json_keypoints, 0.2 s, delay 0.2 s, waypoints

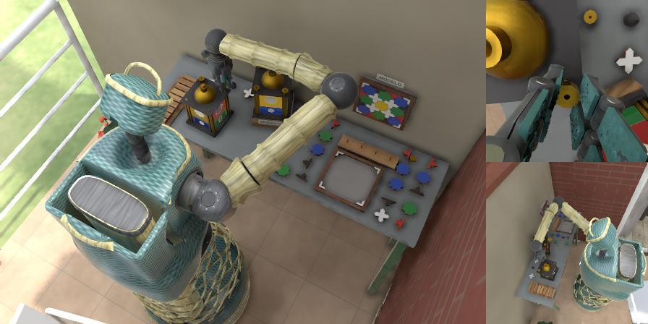R 555 46 207, 0 0 -100, 90 -43 0, 20. Base. Camera -401 -694 1678, 40 29 -87, 49 -87 -6
{"arm": {"points": [555.2, 46.9, 327.2, 536.8, 55.1, 207.2, 572.5, 37.9, 207.1]}, "base": [0.0, 0.0, 0.000]}

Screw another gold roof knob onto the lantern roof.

{"arm": {"points": [555.1, 46.7, 326.4, 541.0, 53.0, 206.5, 568.5, 39.8, 206.4]}}
